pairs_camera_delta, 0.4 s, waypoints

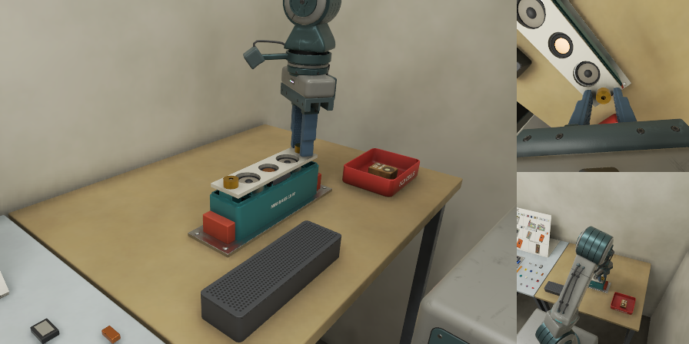R 73 -46 709, -3 91 41, -28 -40 87, 31. Camera 1138, 2 -91 -41

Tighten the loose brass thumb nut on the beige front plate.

position x=+0 y=+0 z=+0 rotation rx=+1.4 ry=-50.7 rz=-22.8
